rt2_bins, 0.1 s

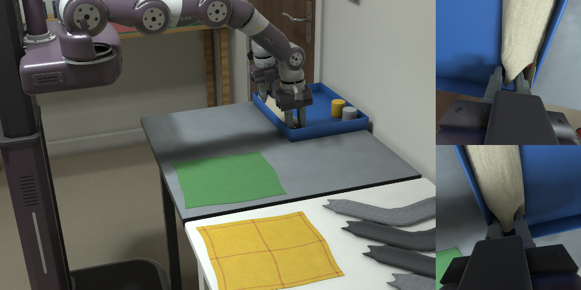R 622 -145 27, 8 1 -100, 100 1 8, 25. L 623 99 26, 10 0 -100, -100 0 -10, 25. Base. Camera 21 -1671 766, 21 88 -43, 97 -25 -5

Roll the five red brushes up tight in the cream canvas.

0 128 128 132 128 128 128 186 128 129 132 128 128 128 188 128 128 128
